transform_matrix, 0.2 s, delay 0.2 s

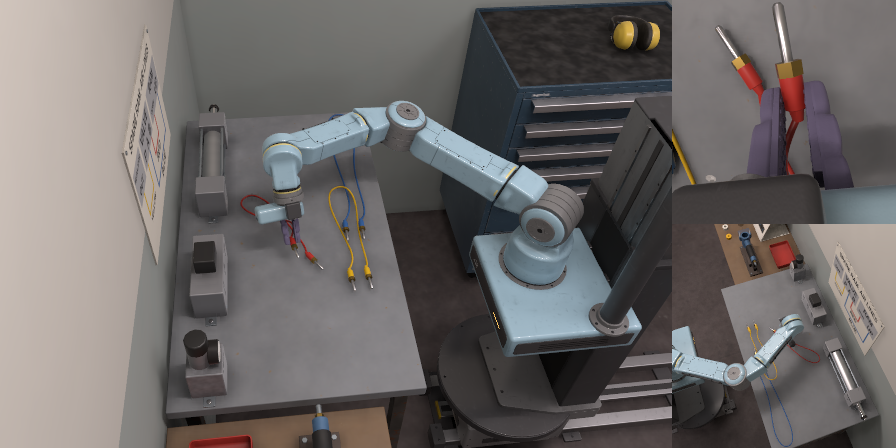R 651 -32 71, -8 46 -89, 98 20 1, 12. Camera 693 922 1143, -10 -67 -73, -99 12 2
matrix: -0.184 0.980 -0.080 0.651 0.867 0.201 0.455 -0.032 0.462 0.014 -0.887 0.071; gripper: 0.012

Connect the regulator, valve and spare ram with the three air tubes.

matrix: 0.069 0.995 0.072 0.659 0.891 -0.094 0.445 -0.064 0.449 0.034 -0.893 0.080; gripper: 0.000
